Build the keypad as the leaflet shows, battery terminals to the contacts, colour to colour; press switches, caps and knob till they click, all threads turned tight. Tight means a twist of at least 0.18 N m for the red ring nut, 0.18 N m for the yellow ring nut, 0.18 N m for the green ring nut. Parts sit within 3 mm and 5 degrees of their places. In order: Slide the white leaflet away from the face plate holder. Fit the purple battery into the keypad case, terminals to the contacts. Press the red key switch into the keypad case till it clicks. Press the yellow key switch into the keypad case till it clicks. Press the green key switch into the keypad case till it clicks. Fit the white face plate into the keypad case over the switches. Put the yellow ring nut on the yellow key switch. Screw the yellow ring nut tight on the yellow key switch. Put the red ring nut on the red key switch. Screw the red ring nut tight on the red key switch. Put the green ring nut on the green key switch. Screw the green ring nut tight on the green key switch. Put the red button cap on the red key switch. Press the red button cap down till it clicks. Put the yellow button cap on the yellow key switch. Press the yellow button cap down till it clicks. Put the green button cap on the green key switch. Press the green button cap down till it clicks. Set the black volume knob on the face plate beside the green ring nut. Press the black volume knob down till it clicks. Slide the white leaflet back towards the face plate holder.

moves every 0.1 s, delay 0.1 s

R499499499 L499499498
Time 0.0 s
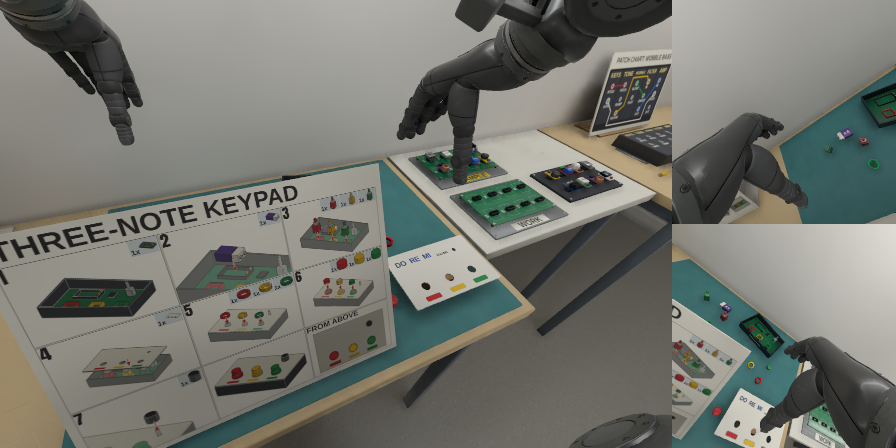C544 R536542338500600500460500592096t515488623i521606624m504606625r487607622l472604602e616503277 L435540346500600500540500408096t515512623i521394624m504394625r487393622l472396602e403526266 E476536

R500495498 L500495498e502503502
R500487497501500500500e500488496 L500487497501500500500e506502504
R500478496e500478494 L501477497e510498505
R500473496e499472494 L500472497e513493505
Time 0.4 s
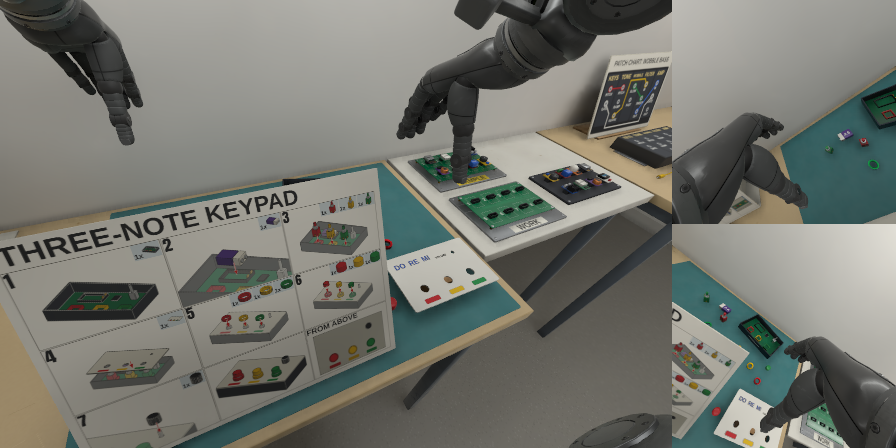C543 R536541338500600500460500592096t515488623i521606624m504606625r487607622l472604602e615503278 L434539347500600500540500408096t515512623i521394624m504394625r487393622l472396602e403530268 E476536

R500472498e498471495 L500472498e514490505
R499477500e498473496 L499478499e512489502
R499481500e498475497 L499482500e510490501
R499481500e499476498 L499482500e510490501
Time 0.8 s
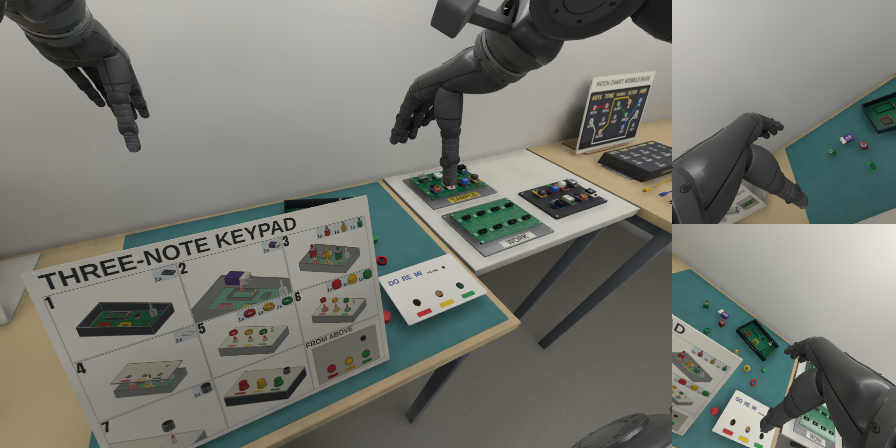C540 R533541344500600500460500591096t515488623i521606624m504606625r487607622l472604602e612502281 L432539352500600500541500409096t515512623i521394624m504394625r487393622l472396602e406536275 E476536

R499481500e499476499 L499482500e511491502
R499485499500500500500e499477500 L499487500e511494502
R499493499e499486501 Le509502504
R499499500 L498500499499500500500
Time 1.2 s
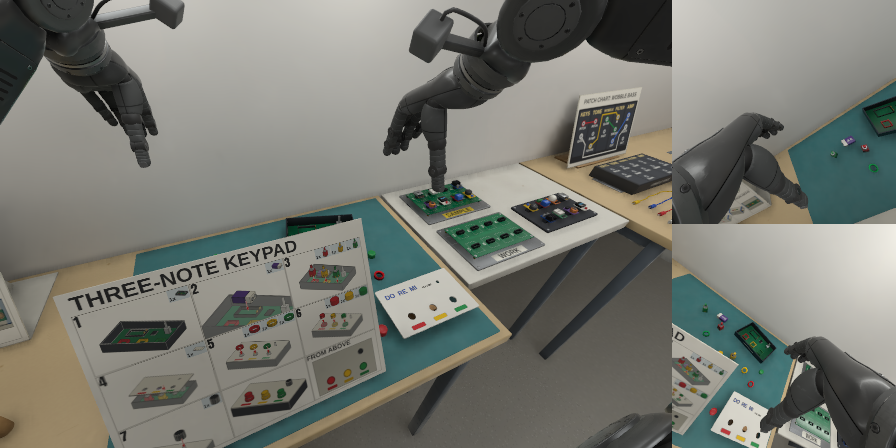C539 R531545348500600500459500591096t515488623i521606624m504606625r487607622l472604602e609502285 L430543357500600500541500409096t515512623i521394624m504394625r487393622l472396602e408542279 E476536

hold
R499498499
hold
E501501
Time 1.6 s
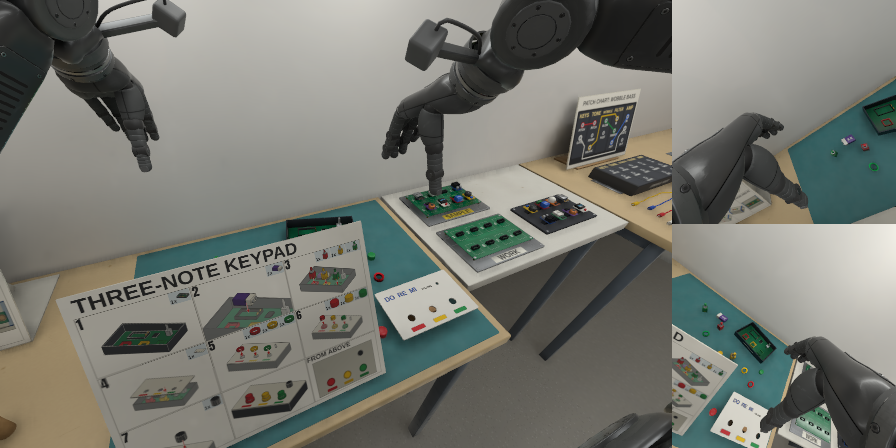C539 R531546349500600500460500591096t515488623i521606624m504606625r487607622l472604602e609501285 L429544357500600499541499409096t515512623i521394624m504394625r487393622l472396602e409543280 E476536

E516508
E543520
E572533
E585540
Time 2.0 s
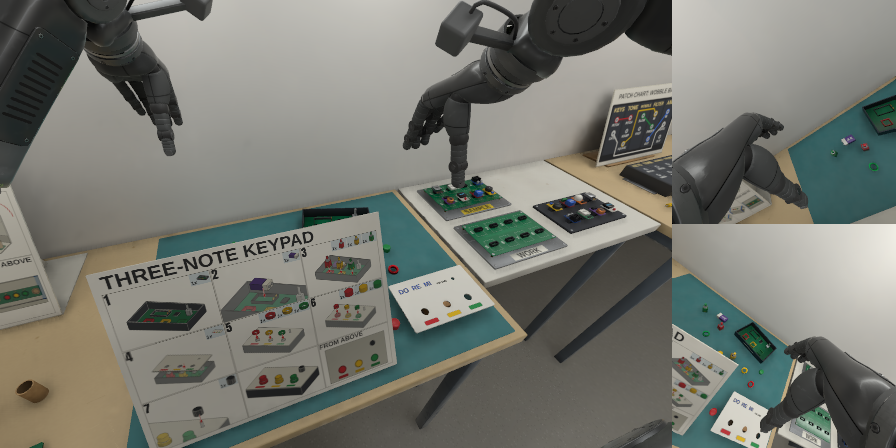C540 R538545347500600500465500594096t515488623i521606624m504606625r487607622l472604602e612500279 L437543361500600499535499406096t515512623i521394624m504394625r487393622l472396602e413543286 E480538

E576535
E549523
hold
hold
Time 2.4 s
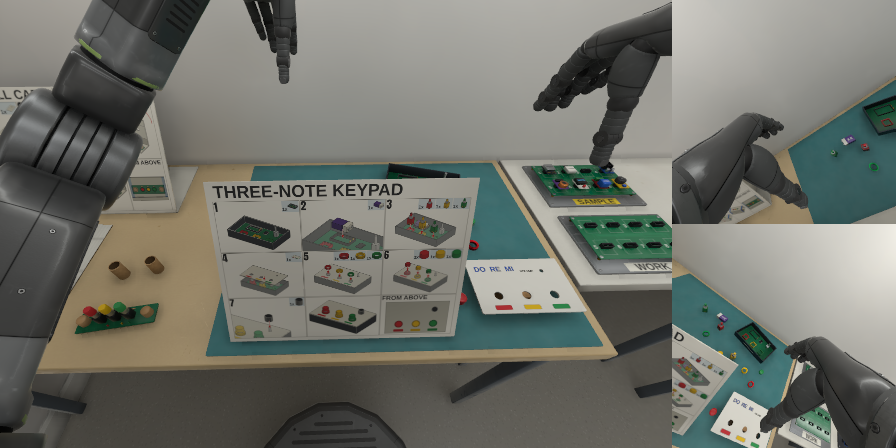C550 R575542331500600500498500600096t515488623i521606624m504606625r487607622l472604602e622498242 L484540378500600499502499400096t515512623i521394624m504394625r487393622l472396602e436540315 E499547

hold
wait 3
R499497499 L499498499
R499493498e500495499 L499492498e506499500
R499485498e500486498 L499484497501500500500e509494498
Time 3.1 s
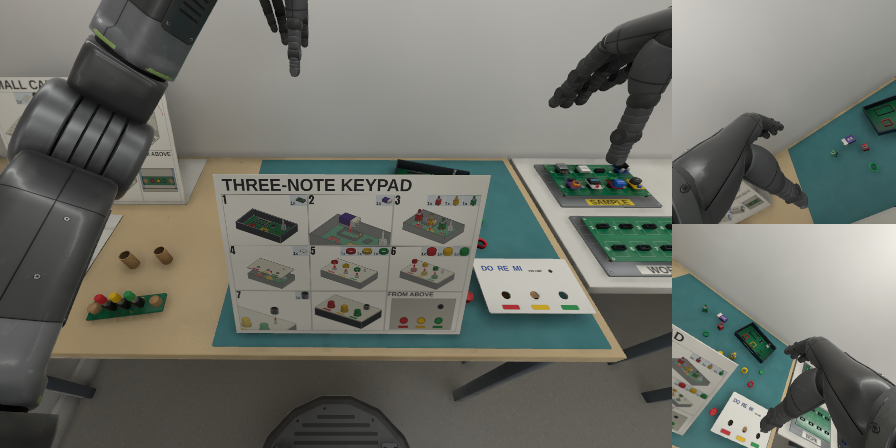C550 R576542330500600500500500600096t515488623i521606624m504606625r487607622l472604602e622498240 L487540378500600499500499400096t515512623i521394624m504394625r487393622l472396602e437540316 E500547

R499477497e499478498 L499477497e510486497
R498472498e498475498 L499473498e511481496
R498473499e498475499 L499474499e511480496
R499475500e498476499 L499476500e509480496
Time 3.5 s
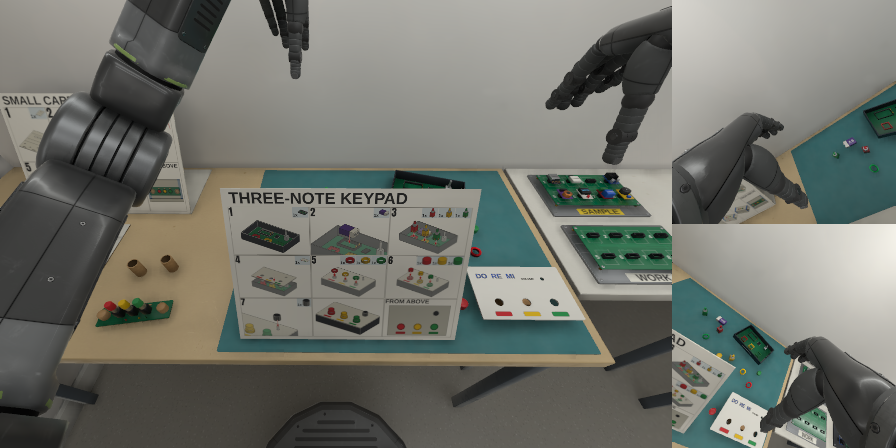C549 R576541332500600500500500600096t515488623i521606624m504606625r487607622l472604602e621497242 L487539381500600500500500400096t515512623i521394624m504394625r487393622l472396602e441542318 E500547

R499479500e499478499 L499479500e507482497
R499480499e500479499 L499480500e506483497
R499480499e500478500 L499481499e506483497
R499480500e500478500 L499481499e506484498
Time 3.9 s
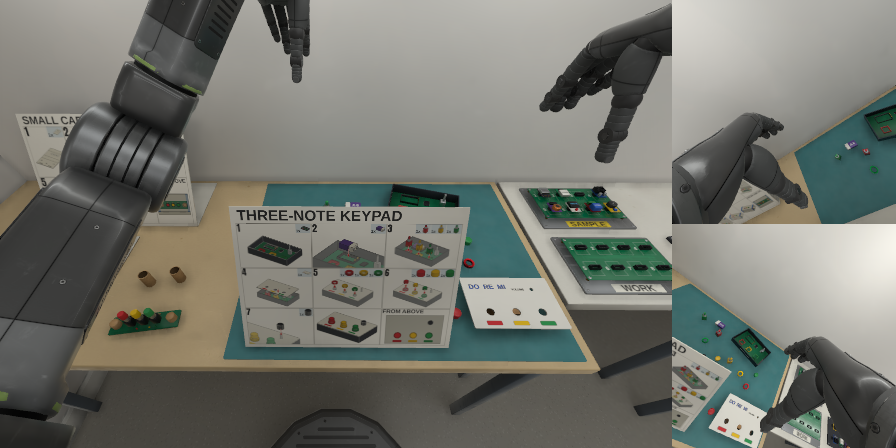C547 R576541335500600500500500600096t515488623i521606624m504606625r487607622l472604602e621497245 L487539384500600500500500400096t515512623i521394624m504394625r487393622l472396602e445543319 E500547

R499485500e501480501 L498485499e506488498
R498492499e501488501 L499492500e507496499
L499498500
hold
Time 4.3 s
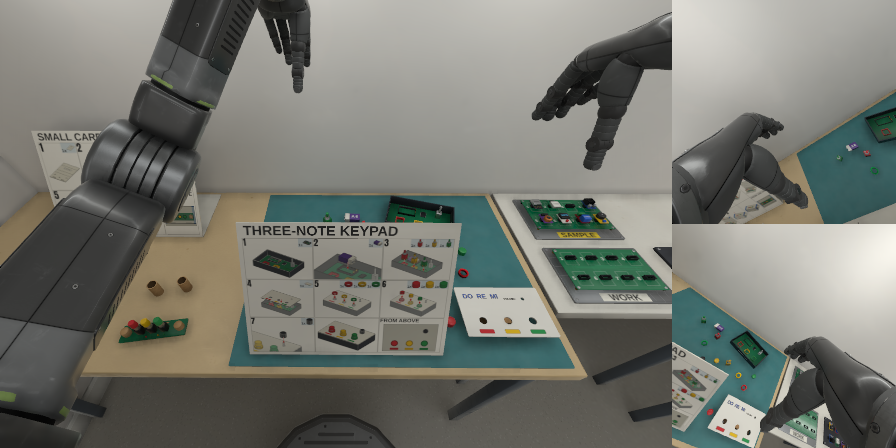C547 R576544337500600500500500600096t515488623i521606624m504606625r487607622l472604602e621497247 L487542385500600500500500400096t515512623i521394624m504394625r487393622l472396602e447547320 E500547

hold
hold
R500506498498501504500t500501501i500499501m500498500r500498500l500499501
R502517497496502508500t500507501i500493501m500493500r500493500l500495503
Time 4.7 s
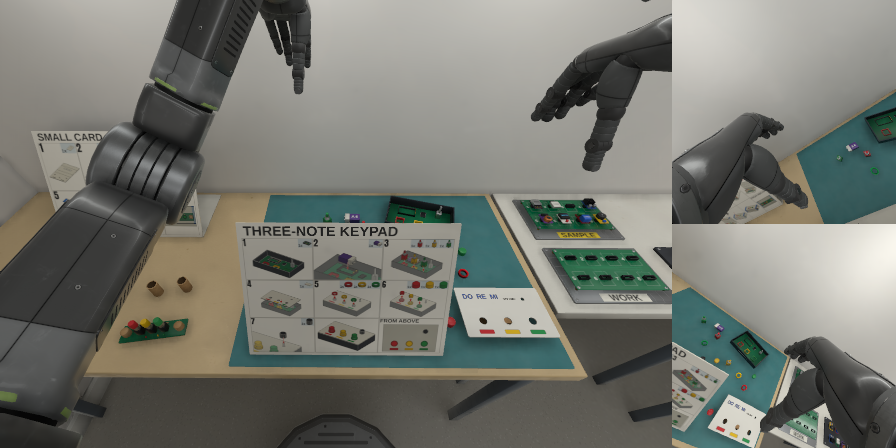C547 R576544336500600500500500600096t515488623i521606624m504606625r487607622l472604602e621497246 L487542385500600500500500400096t515512623i521394624m504394625r487393622l472396602e447548320 E500547

R504528496494503512500t500511501i500488501m500488500r500488500l500492504
R504534495493504515500t500515501i500486501m500488500r500488500l501492504
R504538494493505516500t500513500i500488500m500488500r500488500l501492504
R504537494493505516500t500512500i500489500m500488500r500488500l500492503
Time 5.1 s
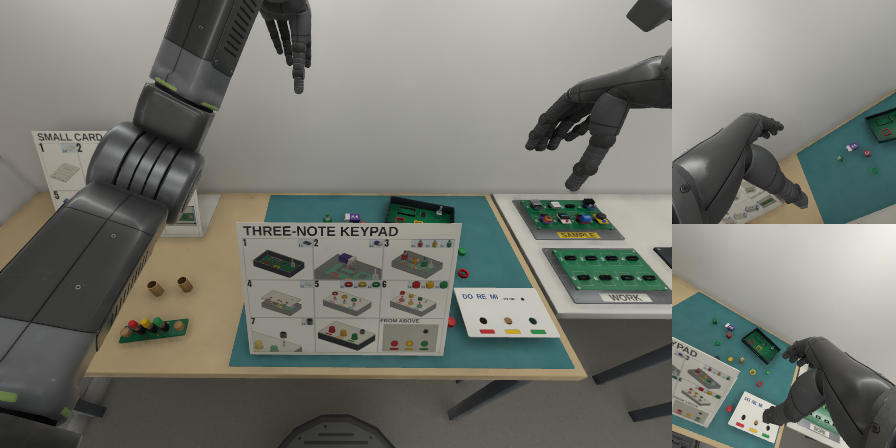C547 R577555335483598492503508600080t515499624i521593626m504595625r488595622l472597606e627506247 L487542385500600500500500400096t515512623i521394624m504394625r487393622l472396602e447547320 E500547

R503537493493504516500t500513500i500490500m500488500r500488500l500491502
R503538493492504517500t500513500i500489500m500488500r500488500l500488501
R504539494492505517500t500511500i500488500m500488500r500488500l500488500
R504538495493505516500t500509500i500488500m500488500r500488500l500489500
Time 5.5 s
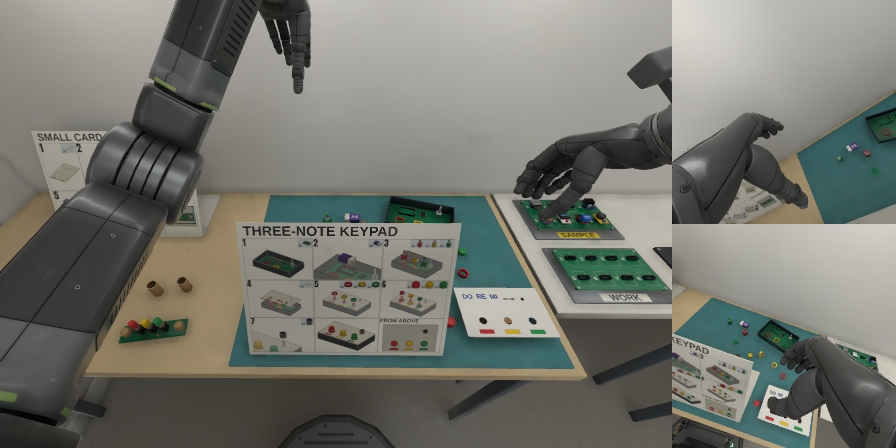C547 R578571332459590484507521598050t515515624i521579626m504580625r488580622l473584609e634521247 L487542385500600500500500400096t515512623i521394624m504394625r487393622l472396602e447548320 E500547

R504538494493505516500t500507500i500494500m500495500r500495500l500490500
R504538493492504516500t500502500i500496500m500495500r500496500l500495500
R504539493492504516500t500503500l500496500
R503539494493505516500t500506499i500495499m500497500
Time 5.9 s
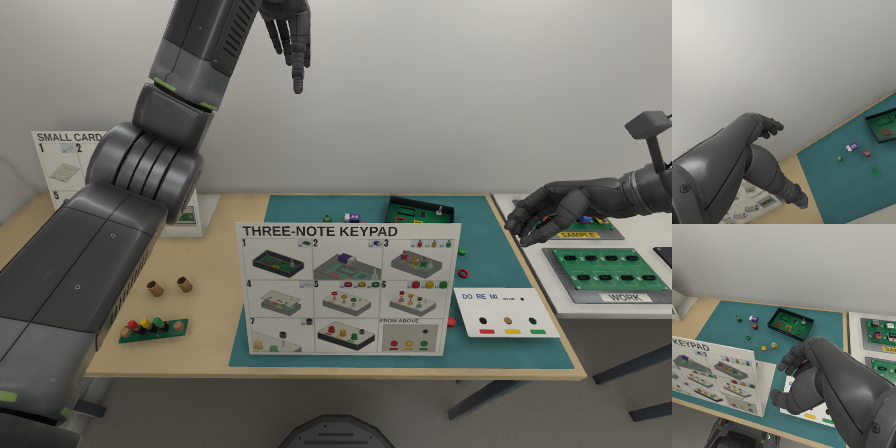C547 R579587330438575478507533594030t515524624i521569626m504570625r488570622l472571609e638539245 L487542385500600500500500400096t515512623i521394624m504394625r487393622l472396602e447548320 E500547

R502539494493505516500t500501500i500499500m500499500l500499500
R500539493493504515500t499500500
R497537495494504513500t500498500i500502500
R492536496495504511500
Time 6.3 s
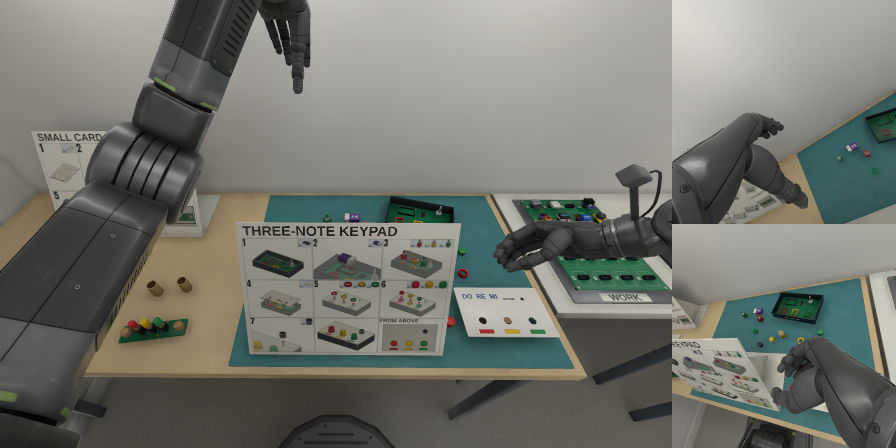C547 R580604328420555475503544590025t515527624i521566626m504567625r488568622l472570609e639545245 L487542385500600500500500400096t515512623i521394624m504394625r487393622l472396602e447548320 E500547

R485532497496503509500
R470526497
R458518498
R458509498
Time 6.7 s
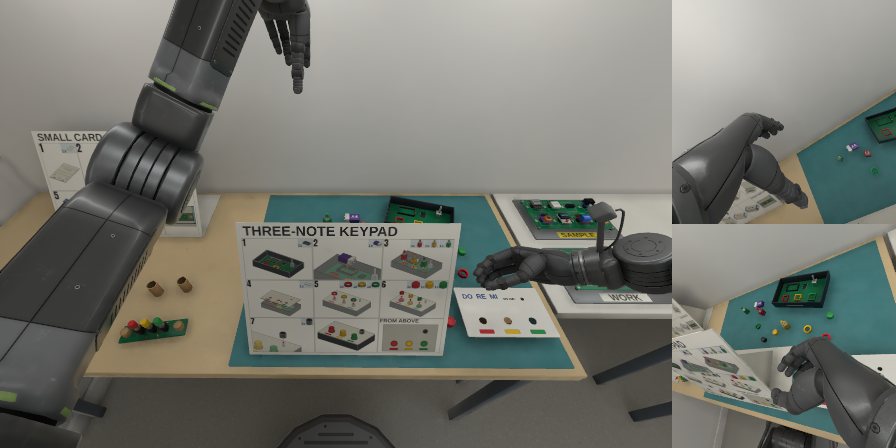C547 R573617327413543476501550587027t515526624i521567625m504567625r488568622l472570609e637542255 L486542385500600500500500400096t515512623i521394624m504394625r487393622l472396602e447548320 E500547

R465502499
R472499499
R478499498
R485499499
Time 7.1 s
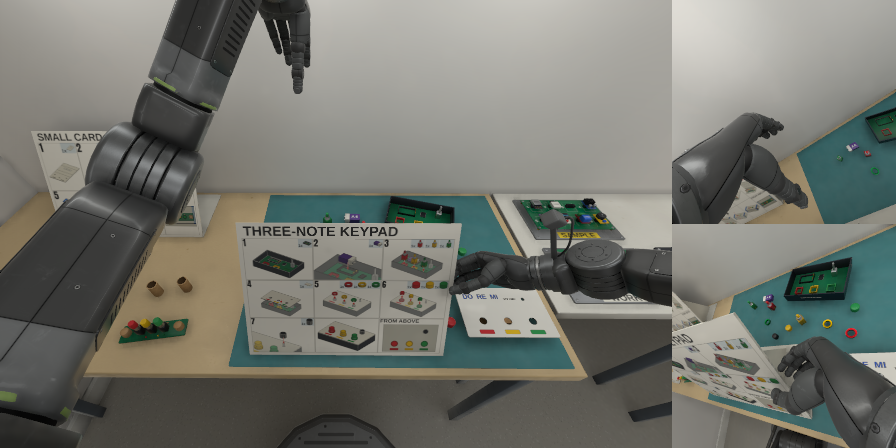C547 R558620327413544476501550587027t515526624i521567625m504567625r488568622l472570609e634540265 L487542385500600500500500400096t515512623i521394624m504394625r487393622l472396602e447547320 E500547

R490498499
hold
Re501503499
hold
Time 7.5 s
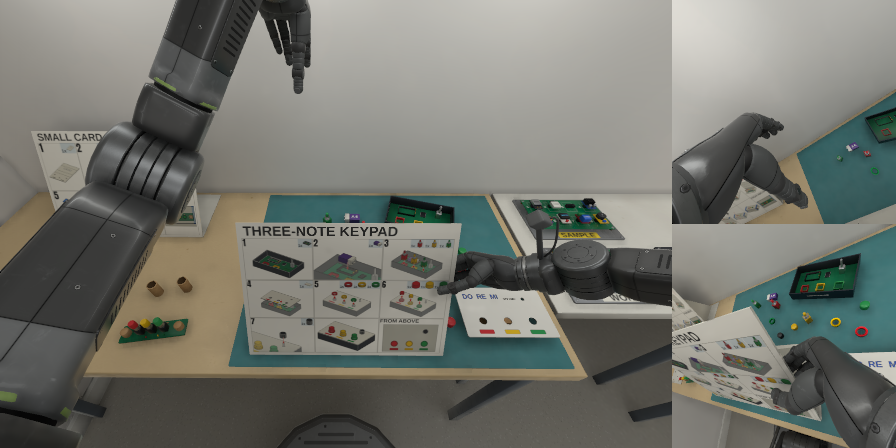C547 R554620327413544476501550587027t515526624i521567625m504567625r488568622l472570609e633539268 L487542385500600500500500400096t515512623i521394624m504394625r487393622l472396602e447547320 E500547

hold
hold
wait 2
R498498499
hold
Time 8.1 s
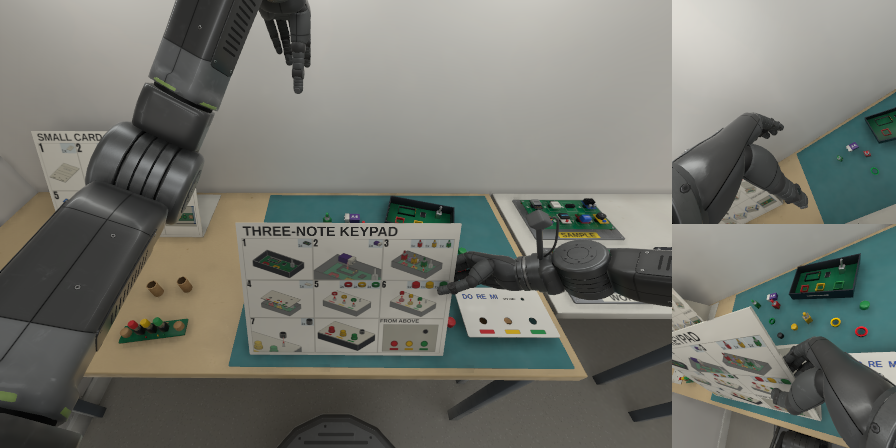C547 R554620327413544476501550587027t515526624i521567625m504567625r488568622l472570609e633540267 L487542385500600500500500400096t515512623i521394624m504394625r487393622l472396602e447547320 E500547

hold
R499498499
hold
Ri500499500m500499500r500499500l500499500
Rt500504500i500496500m500495500r500495500l500495500
Rm500495500r500495500
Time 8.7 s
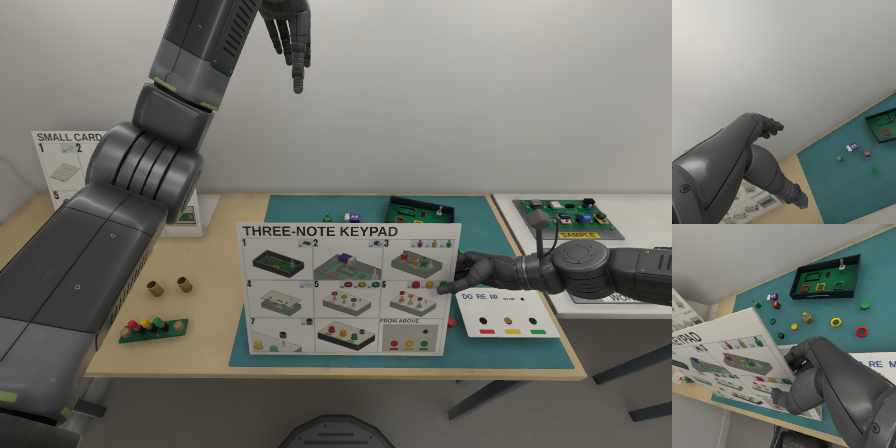C547 R554619327413544476501550587026t515526624i521567625m504567625r488568622l472570609e633540267 L487542385500600500500500400096t515512623i521394624m504394625r487393622l472396602e447547320 E500547

Rt500504500i500495500m500495500r500495500l500494500
Rt500504500i500495500m500495500r500495500l500494500
Ri500495500m500495500r500495500l500494500
Rt500503500i500495500m500494500r500494500l501494500
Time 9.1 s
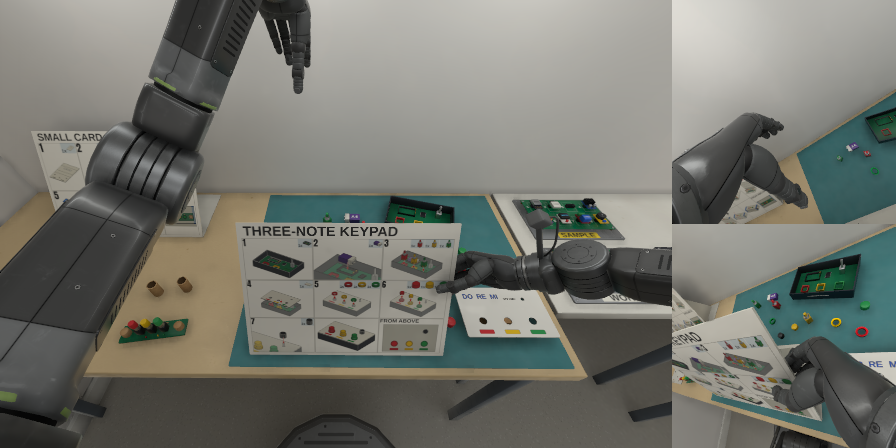C547 R554619327413544476501550587016t515531624i521562625m504561626r488562622l472563609e633540267 L487542385500600500500500400096t515512623i521394624m504394625r487393622l472396602e447547320 E500547

Rt500504500i500495500m500494500r500494500l501494500
Ri500495500m500494500r500494500l500494500
Rt500504500i500495500m500497499r500495500
Rt500504500i500495500m500500499
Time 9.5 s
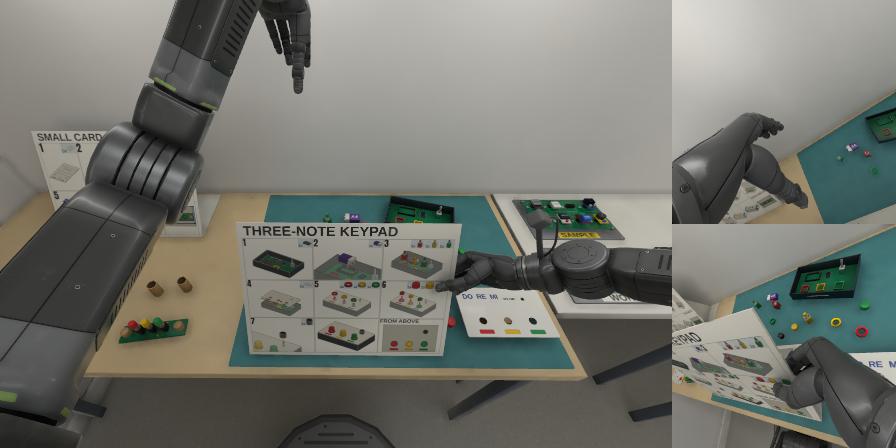C547 R554619327413544476501550587005t515535624i521555626m504554626r487554622l472555610e633540267 L487542385500600500500500400096t515512623i521394624m504394625r487393622l472396602e447547320 E500547

Rt500504500
Rt500502499i500498499m500499500r500498499l500497500
Rt501509497i499495498m500496499r500497499l500496500
Rt502516494i499491496m500494498r501496498
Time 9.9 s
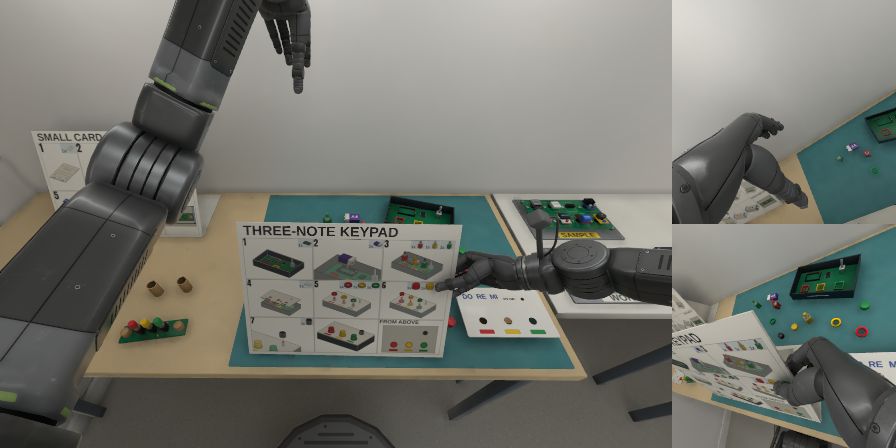C547 R554619327413544476501550587001t515537625i521552626m504554625r487552622l472553609e633540267 L487542385500600500500500400096t515512623i521394624m504394625r487393622l472396602e447547320 E500547

Rt502519492i499490495
Rt502519493i499490496m501495498l501498499
hold
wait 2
B500506500
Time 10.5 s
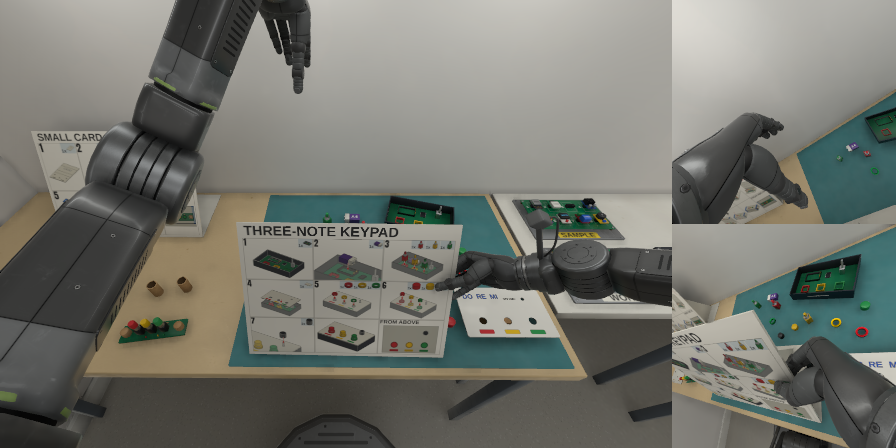C547 R554619327413544476501550587000t515538624i520551625m505551625r488551622l472549609e633540267 L487542385500600500500500400096t515512623i521394624m504394625r487393622l472396602e447547320 E500547

B500518500
B500534500
R492498498 B500546500
B501553500
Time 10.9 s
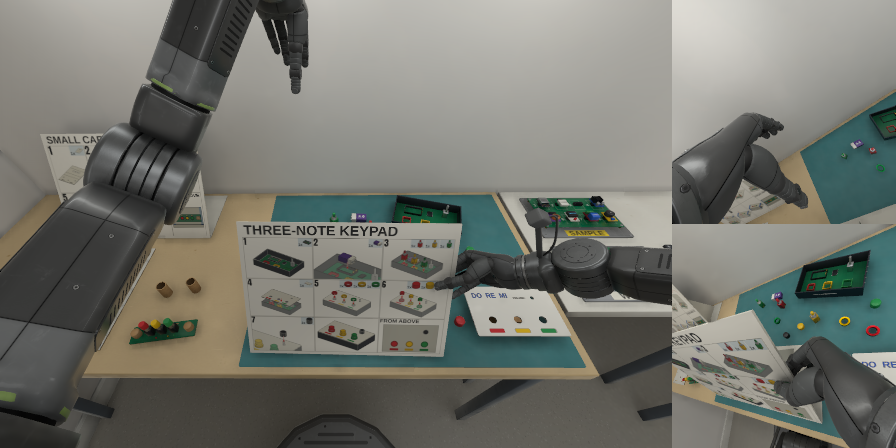C547 R552619327413543476501549587000t515538624i520551625m505551625r488551621l472549609e632539268 L485542385499600500500500400096t515512623i521394624m504394625r487393622l472396602e445548320 E500547

B501553500
B500546499
Ri500490496r500498499 B500534499
B500518500
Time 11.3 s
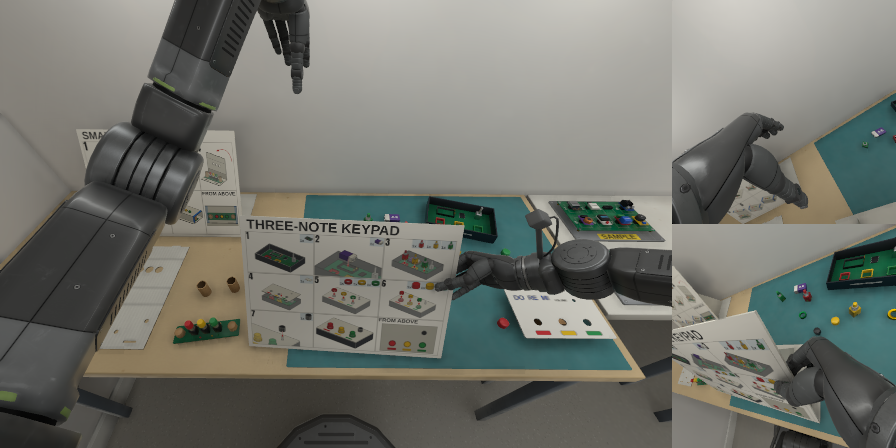C547 R555619326414544476501550587000t515538624i520551625m505551625r488551621l472548609e638540267 L487542385501600500500500400096t515512623i521394624m504394625r487393622l472396602e452548319 E500547

hold
hold
hold
hold
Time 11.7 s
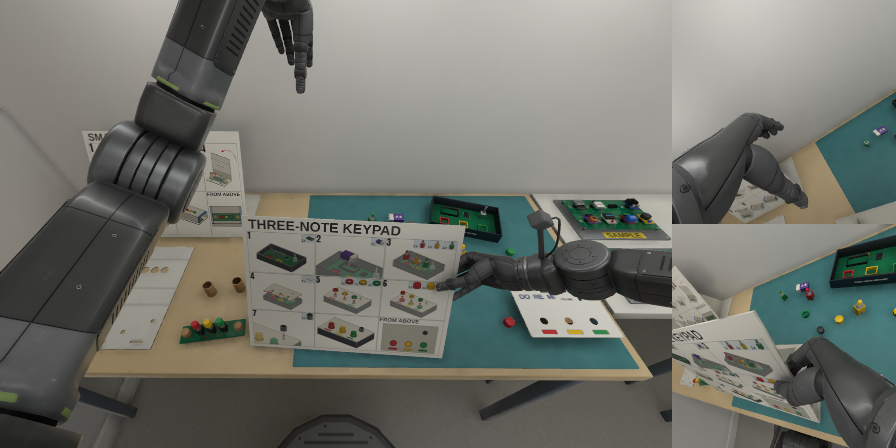C547 R554619326413543476501550587000t516538624i521551625m505551625r488551621l472548609e634540267 L488542385500600500500500400096t515512623i521394624m504394625r487393622l472396602e448547320 E500547

hold
hold
hold
hold
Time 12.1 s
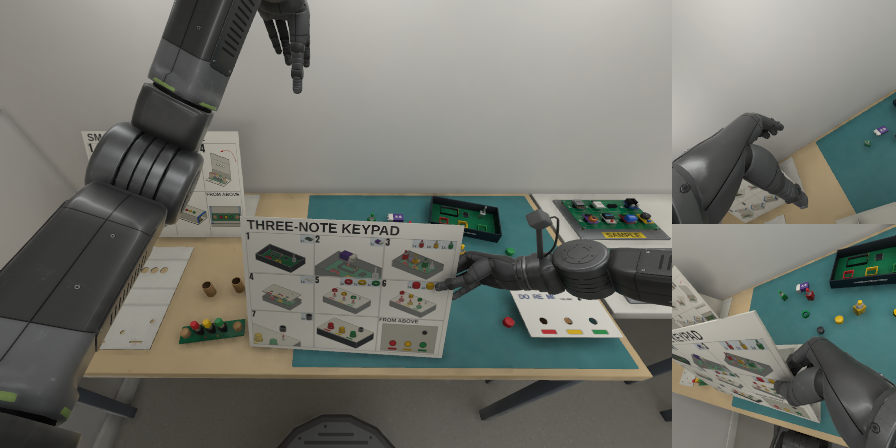C547 R554619326413544476501550587000t515538624i521551625m505551625r488551621l472548609e634540267 L486542385500600500500500400096t515512623i521394624m504394625r487393622l472396602e447548320 E500547

hold
hold
Rt501514495i500493497r500499500
R500499499t500505498i500498499m500499499
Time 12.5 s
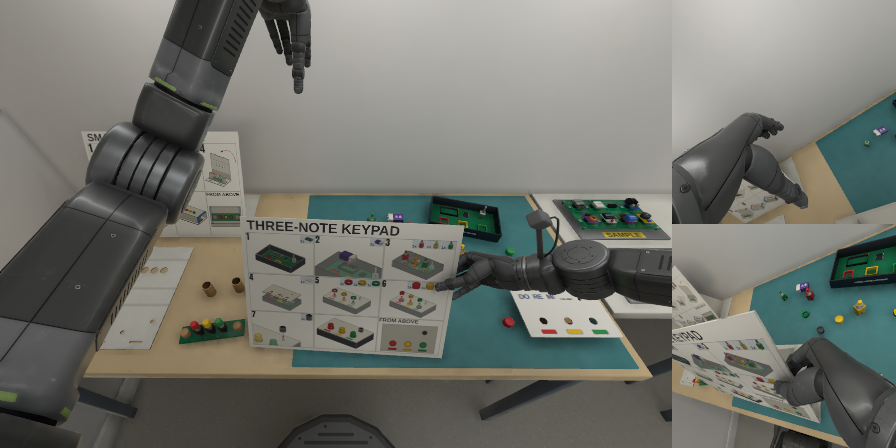C547 R554619326413544476501550587000t515538624i521551625m505551625r488551621l472548609e633540267 L487542385500600500500500400096t515512623i521394624m504394625r487393622l472396602e447547320 E500547

Rt500499500i500501500m500501500r500501500l500501500
R502499499t500499500i499501500m500501500r500501500
R512498499t500499500i500502500m500502500r500502500l500503500
R523498498t500498500i500502500m500503500r500503500l500503500
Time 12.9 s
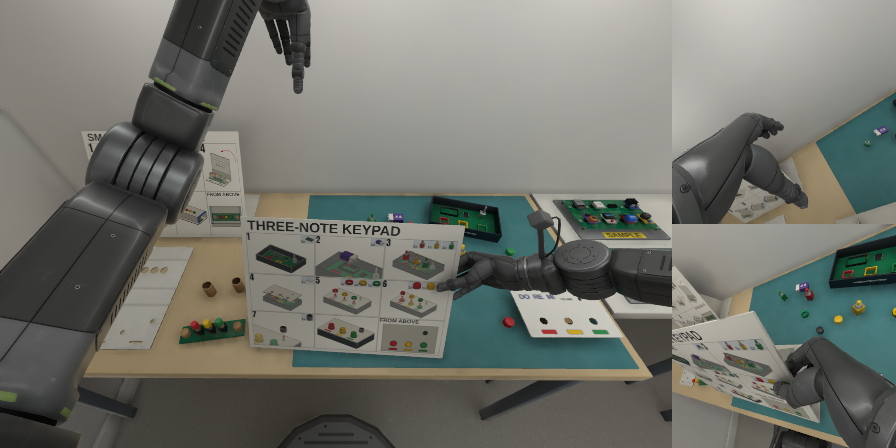C547 R555619326413544476501550587002t515536624i520553626m505553625r487552622l472549609e634540267 L487542385500600500500500400096t515512623i521394624m504394625r487393622l472396602e447547320 E500547

R536498498501500499500t500495500i500507500m500507500r500508500l500508500
R544498499501500497500t500489500i500513500m500513500r501508499l499515501
R548494500502499493500t500485500i500517500m500515500r500512500l499519501
R546491500504498489500t500483500i500518500m500516500r500515500l500521500
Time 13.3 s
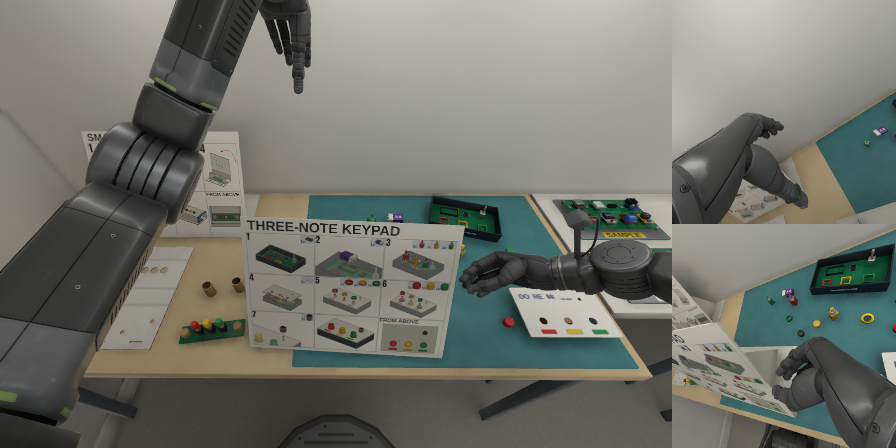C547 R569619326414545477502549587014t515531624i521559625m505560625r488559621l472557609e637542257 L487542385500600500500500400096t515512623i521394624m504394625r487393622l472396602e447547320 E500547

R540488500505498486500i500514500m499514500r500518501l500515500
R535487499505497484500t500494500r500513500l501511499
R531487500506497483500e502543467
R529489501506498483500l501503500
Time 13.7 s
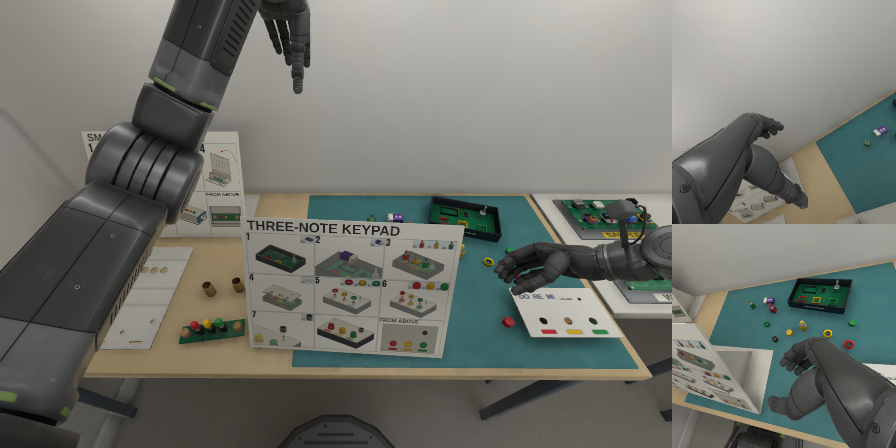C547 R589615327427564478508541591050t515514624i521579625m504579625r488579622l472580609e639548244 L486542385500600500500500400096t515512623i521394624m504394625r487393622l472396602e447548320 E500547

R530489500506499483500
R529488500506498483500
R527488500506498483500
R526488500506498483500
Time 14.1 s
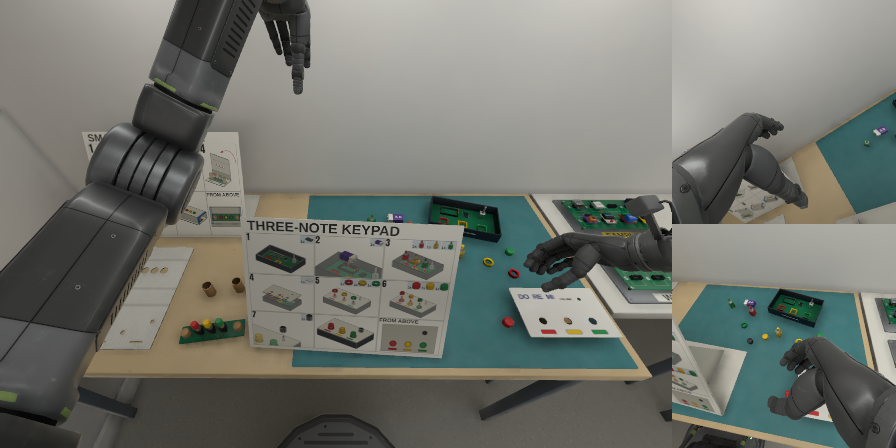C547 R602612328445582483515530594050t515514624i521579625m504579625r488580622l472582609e638562236 L487542386500600500500500400096t515512623i521394624m504394625r487393622l472396602e447548320 E500547

R527488500506498483500
R527488500506498483500
R527489500505498483500
R527489500505498484500
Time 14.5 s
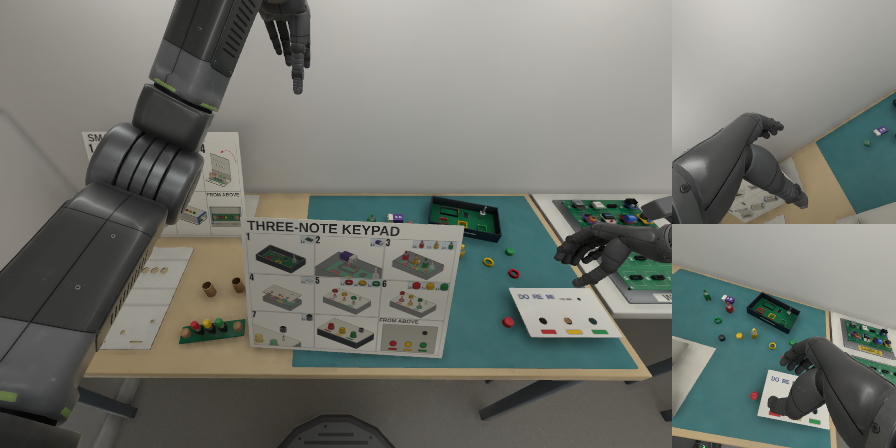C547 R615608328467594489519518597050t515514624i521579625m504579625r488580622l472582609e637565232 L486542386500600500500500400096t515512623i521394624m504394625r487393622l472396602e447548320 E500547

R527489500506497484500
R526490500506498484500
R522491500505498486500
R518492499504499488500
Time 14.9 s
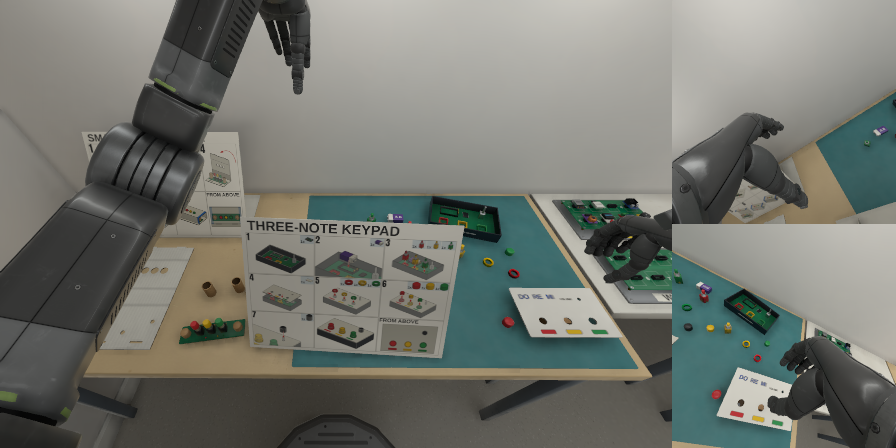C547 R627605329489599497519505598050t515514624i521579625m504579625r488580622l472582609e637568230 L487542386500600500500500400096t515512623i521394624m504394625r487393622l472396602e447548320 E500547

R512494499503499492500
R507496499502499495500
hold
R500499499500500499500
